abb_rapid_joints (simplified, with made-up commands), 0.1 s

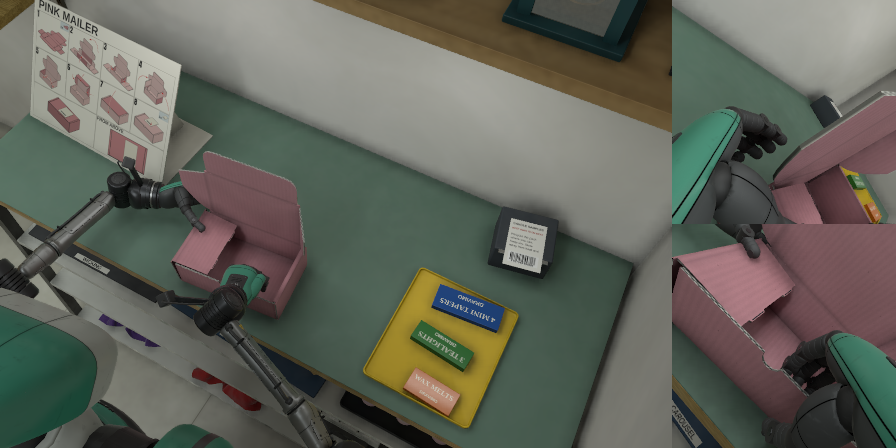R joints 39 33 -55 123 16 -83 50, 448 -31 48, 6 2 -100, 97 25 6, 36, tips 15 25 124, 21 78 125, 4 73 125, -12 68 122, -28 71 110. L joints 47 24 -32 49 127 -66 -7, 595 96 76, -32 -95 -5, -94 32 9, 83, tips 15 3 124, 21 -94 126, 4 -94 125, -12 -95 121, -27 -94 107. Torso joints 240. Base. Camera 2 -426 1208, 50 21 -84, 40 -91 1
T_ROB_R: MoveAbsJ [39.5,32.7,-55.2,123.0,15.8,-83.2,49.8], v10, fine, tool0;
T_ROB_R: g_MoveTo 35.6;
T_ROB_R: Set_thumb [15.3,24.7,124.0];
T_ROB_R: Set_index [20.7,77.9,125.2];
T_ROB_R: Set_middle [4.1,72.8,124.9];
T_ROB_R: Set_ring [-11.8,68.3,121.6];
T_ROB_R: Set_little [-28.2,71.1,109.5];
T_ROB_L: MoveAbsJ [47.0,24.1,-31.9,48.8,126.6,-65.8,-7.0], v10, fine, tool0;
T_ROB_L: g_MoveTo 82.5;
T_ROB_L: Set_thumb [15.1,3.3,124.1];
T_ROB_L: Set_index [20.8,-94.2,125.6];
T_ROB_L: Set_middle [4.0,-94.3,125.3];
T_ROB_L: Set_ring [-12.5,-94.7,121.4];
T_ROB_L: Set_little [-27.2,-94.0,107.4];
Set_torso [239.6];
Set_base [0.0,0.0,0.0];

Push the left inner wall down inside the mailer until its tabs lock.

T_ROB_R: MoveAbsJ [42.7,31.5,-52.6,125.3,19.8,-88.1,47.9], v300, fine, tool0;
T_ROB_R: g_MoveTo 41.1;
T_ROB_R: Set_thumb [15.3,20.0,124.4];
T_ROB_R: Set_index [20.7,75.4,125.2];
T_ROB_R: Set_middle [4.1,75.1,125.1];
T_ROB_R: Set_ring [-12.3,74.5,121.3];
T_ROB_R: Set_little [-27.7,75.9,109.5];
T_ROB_L: MoveAbsJ [47.3,23.4,-31.6,46.8,126.7,-66.5,-8.7], v80, fine, tool0;
T_ROB_L: g_MoveTo 67.0;
T_ROB_L: Set_thumb [4.2,-4.5,124.0];
T_ROB_L: Set_index [20.8,-93.7,125.5];
T_ROB_L: Set_middle [4.0,-93.6,125.3];
T_ROB_L: Set_ring [-12.4,-94.8,121.4];
T_ROB_L: Set_little [-27.4,-94.9,107.4];
Set_base [0.1,0.0,0.0];
